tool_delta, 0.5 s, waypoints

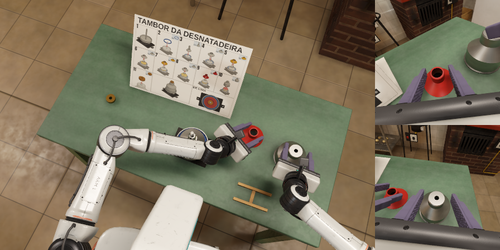R 370 1084 317, 31 64 70, 91 0 -41, 70. L 245 1160 413, 66 59 47, 58 0 -81, 56. Camera 1210, 0 93 36, 100 0 0

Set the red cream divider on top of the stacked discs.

R500500500 L498500501500500500470
